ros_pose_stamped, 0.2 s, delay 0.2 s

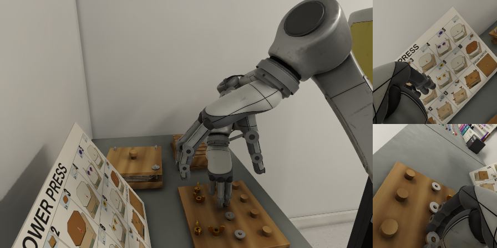R 465 3 29, -1 0 -100, 12 99 0, 17, tips 16 34 134, 25 65 136, 7 68 135, -11 44 69. L 520 218 257, 0 0 -100, -100 0 0, 104, tips 9 10 133, 25 -112 135, 6 -113 135, -11 -113 131. Base. Camera 599 571 454, -5 -94 -33, -100 5 2
right_pose: {position: {x: 0.4649, y: 0.0034, z: 0.0294}, orientation: {x: -0.062, y: -0.998, z: 0.000, w: 0.003}}
right_gripper: {position: 0.0168}
right_thumb: {thumb_x: 0.0158, thumb_y: 0.0337, thumb_z: 0.1341}
right_index: {index_x: 0.0253, index_y: 0.0654, index_z: 0.1355}
right_middle: {middle_x: 0.0068, middle_y: 0.0680, middle_z: 0.1353}
right_ring: {ring_x: -0.0105, ring_y: 0.0437, ring_z: 0.0688}
left_pose: {position: {x: 0.5202, y: 0.2183, z: 0.2571}, orientation: {x: 0.707, y: -0.707, z: -0.001, w: 0.002}}
left_gripper: {position: 0.1037}
left_thumb: {thumb_x: 0.0088, thumb_y: 0.0100, thumb_z: 0.1331}
left_index: {index_x: 0.0249, index_y: -0.1124, index_z: 0.1349}
left_middle: {middle_x: 0.0065, middle_y: -0.1126, middle_z: 0.1353}
left_ring: {ring_x: -0.0113, ring_y: -0.1132, ring_z: 0.1313}
base: {forward: 0.0000, left: 0.0000, turn_left: 0.000}

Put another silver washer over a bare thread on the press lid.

right_pose: {position: {x: 0.4851, y: -0.0212, z: 0.0631}, orientation: {x: -0.062, y: -0.998, z: -0.001, w: 0.002}}
right_gripper: {position: 0.0019}
right_thumb: {thumb_x: 0.0163, thumb_y: 0.0422, thumb_z: 0.1317}
right_index: {index_x: 0.0246, index_y: 0.0619, index_z: 0.1346}
right_middle: {middle_x: 0.0067, middle_y: 0.0635, middle_z: 0.1340}
right_ring: {ring_x: -0.0105, ring_y: 0.0437, ring_z: 0.0645}
left_pose: {position: {x: 0.5201, y: 0.2184, z: 0.2571}, orientation: {x: 0.707, y: -0.707, z: -0.001, w: 0.002}}
